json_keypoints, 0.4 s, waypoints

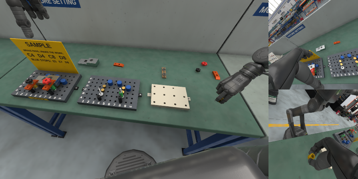R 263 -507 92, 0 -1 -100, -30 95 -1, 11, tips 15 33 124, 25 58 126, 6 60 125, -10 43 56, -22 41 51. L 427 165 430, 0 0 -100, -100 0 0, 96, tips 15 12 123, 21 -106 124, 4 -106 125, -13 -107 122, -28 -104 102. Base. Head -12 51. Camera 71 -18 543, 60 -13 -79, -21 -98 0
{"right": {"points": [263.0, -506.7, 211.8, 267.8, -522.2, 92.0, 258.5, -492.8, 91.7], "thumb": [14.9, 33.0, 124.3], "index": [24.6, 58.0, 126.0], "middle": [6.3, 59.8, 124.9], "ring": [-9.7, 43.0, 55.8], "little": [-21.9, 41.4, 51.1]}, "left": {"points": [427.5, 164.4, 549.9, 369.3, 164.6, 430.0, 485.3, 164.8, 429.8], "thumb": [15.1, 12.0, 123.1], "index": [21.1, -105.7, 124.2], "middle": [4.0, -106.2, 125.3], "ring": [-12.5, -106.9, 121.5], "little": [-28.1, -104.4, 102.2]}, "base": [0.0, 0.0, 0.000], "head": [-0.213, 0.894]}

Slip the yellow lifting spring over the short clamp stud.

{"right": {"points": [297.0, -408.2, 235.0, 299.9, -417.7, 115.0, 294.9, -398.4, 115.0], "thumb": [17.9, 48.0, 120.3], "index": [22.6, 49.9, 123.0], "middle": [5.4, 53.8, 122.9], "ring": [-9.8, 43.2, 55.7], "little": [-21.6, 41.5, 51.0]}, "left": {"points": [427.8, 164.2, 549.8, 369.8, 164.2, 429.9, 485.8, 164.3, 429.8]}, "base": [0.0, -0.2, 0.000]}
